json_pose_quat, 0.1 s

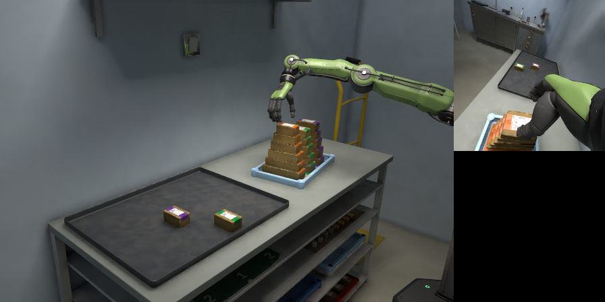R 426 -660 1025, -6 25 -97, 100 4 -5, 66, tips 15 6 125, 21 87 126, 5 87 125, -12 88 122. Base. Camera 1590 395 1438, -60 -73 -34, -78 63 2
{"arm": {"position": [0.426, -0.660, 1.025], "rotation": [0.107, -0.691, -0.712, -0.069], "gripper": 0.066, "thumb": [0.015, 0.006, 0.125], "index": [0.021, 0.087, 0.126], "middle": [0.005, 0.087, 0.125], "ring": [-0.012, 0.088, 0.122]}, "base": [0.000, 0.000, 0.000]}

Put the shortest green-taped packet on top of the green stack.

{"arm": {"position": [0.430, -0.660, 1.025], "rotation": [0.118, -0.712, -0.689, -0.074], "middle": [0.005, 0.088, 0.125]}, "base": [0.000, 0.000, 0.001]}
